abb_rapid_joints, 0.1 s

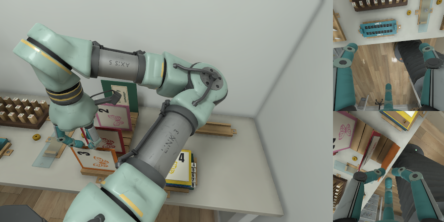R joints 94 54 -68 135 -119 134 59, 333 -236 198, 0 0 -100, -91 41 0, 18, tips 0 -17 147, 14 9 146, -15 9 147. L joints 123 31 -97 89 -107 127 -76, 484 166 328, 0 0 -100, 0 -100 0, 142, tips 0 82 147, 71 -41 147, -71 -41 147. Torso joints 295. Base. Camera 13 -316 595, 65 -26 -71, -32 -94 5
T_ROB_R: MoveAbsJ [94.4,54.1,-67.6,135.4,-119.2,134.1,58.8], vmax, fine, tool0;
T_ROB_R: g_MoveTo 17.8;
T_ROB_R: Set_thumb [0.0,-16.9,146.8];
T_ROB_R: Set_index [14.5,8.6,146.3];
T_ROB_R: Set_middle [-14.6,8.6,147.0];
T_ROB_L: MoveAbsJ [123.4,31.5,-96.6,88.7,-106.8,126.8,-76.5], vmax, fine, tool0;
T_ROB_L: g_MoveTo 142.1;
T_ROB_L: Set_thumb [0.0,82.0,146.6];
T_ROB_L: Set_index [71.1,-41.0,146.5];
T_ROB_L: Set_middle [-71.1,-41.0,146.5];
Set_torso [294.9];
Set_base [0.0,0.0,0.0];

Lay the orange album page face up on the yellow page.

T_ROB_R: MoveAbsJ [92.9,54.6,-67.9,136.4,-120.0,132.9,59.5], vmax, fine, tool0;
T_ROB_R: g_MoveTo 18.0;
T_ROB_R: Set_thumb [0.0,-16.7,146.5];
T_ROB_R: Set_index [14.7,8.9,146.5];
T_ROB_R: Set_middle [-14.5,8.5,147.0];
Set_base [-0.2,0.1,0.0];
